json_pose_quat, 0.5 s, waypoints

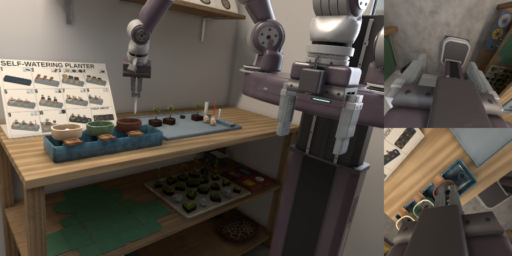R 315 -533 198, -17 -28 -94, -86 51 0, 11. L 379 167 251, 0 0 -100, 0 -100 0, 94. Base. Camera 850 383 380, -65 -71 -27, -76 65 10
{"right": {"position": [0.315, -0.533, 0.198], "rotation": [0.147, 0.491, -0.855, 0.082], "gripper": 0.011}, "left": {"position": [0.379, 0.167, 0.251], "rotation": [0.001, -1.000, 0.000, 0.000], "gripper": 0.094}, "base": [0.000, 0.000, 0.000]}

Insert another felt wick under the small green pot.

{"right": {"position": [0.450, -0.520, 0.194], "rotation": [0.148, 0.593, -0.784, 0.108], "gripper": 0.010}}
